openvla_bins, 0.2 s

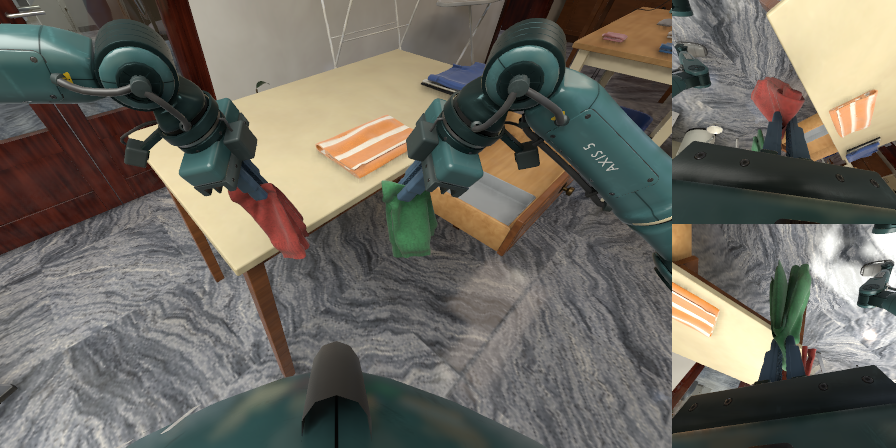R 106 -52 446, -31 44 84, -2 88 -47, 7. L -117 -54 450, 32 44 84, 1 -89 46, 8. Base. Head 0 46. Camera 637, 0 -70 -72

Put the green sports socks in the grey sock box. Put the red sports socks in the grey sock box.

128 128 128 128 128 128 17 128 128 128 128 128 128 19 129 104 135 128 128
